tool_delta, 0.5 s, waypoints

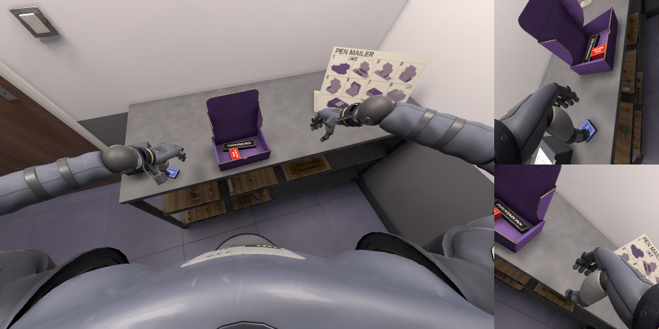R 275 488 419, 0 100 0, -31 0 95, 44, tips 15 17 124, 21 76 126, 4 77 126, -13 77 122, -27 79 110. L -277 551 309, -13 99 6, -51 -2 -86, 61, tips 15 -9 125, 21 -85 125, 4 -85 125, -12 -86 122, -28 -88 109. Base. Head -3 60. Camera 1461, 0 87 50, 100 0 0

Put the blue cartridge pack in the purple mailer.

R500500500t500500500i500500500m500500500r500499500l500500500 L456506525498501468507t500504500i500497500m500497500r500497500l501499500 B500500500 E500500
